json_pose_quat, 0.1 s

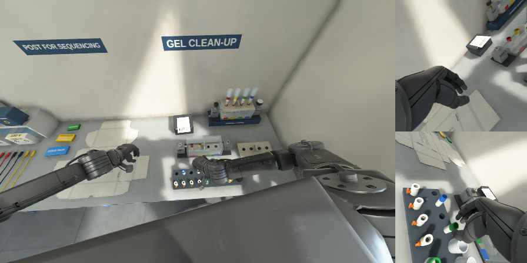R 328 -74 875, 0 0 -100, 91 42 0, 21, tips 13 22 104, 20 55 105, 5 56 105, -9 33 56, -18 33 50. L 412 197 980, 0 0 -100, -96 29 0, 12, tips 12 -27 105, 20 -52 105, 6 -51 105, -8 -34 55, -18 -33 50. Base. Head -14 56. Camera 122 -16 1531, 54 -14 -83, -24 -97 0
{"right": {"position": [0.328, -0.074, 0.875], "rotation": [0.001, 0.537, 0.844, -0.001], "gripper": 0.021, "thumb": [0.013, 0.022, 0.104], "index": [0.020, 0.055, 0.105], "middle": [0.005, 0.056, 0.105], "ring": [-0.009, 0.033, 0.056], "little": [-0.018, 0.033, 0.050]}, "left": {"position": [0.412, 0.197, 0.980], "rotation": [0.002, 0.594, -0.805, 0.001], "gripper": 0.012, "thumb": [0.012, -0.027, 0.105], "index": [0.020, -0.052, 0.105], "middle": [0.006, -0.051, 0.105], "ring": [-0.008, -0.034, 0.055], "little": [-0.018, -0.033, 0.050]}, "base": [0.000, 0.000, 0.000], "head": [-0.244, 0.978]}

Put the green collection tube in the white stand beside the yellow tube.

{"right": {"position": [0.328, -0.073, 0.862], "gripper": 0.015, "thumb": [0.013, 0.025, 0.104], "index": [0.020, 0.051, 0.105], "middle": [0.005, 0.052, 0.105], "ring": [-0.009, 0.033, 0.055]}, "left": {"gripper": 0.013, "middle": [0.006, -0.052, 0.105], "little": [-0.017, -0.033, 0.050]}}
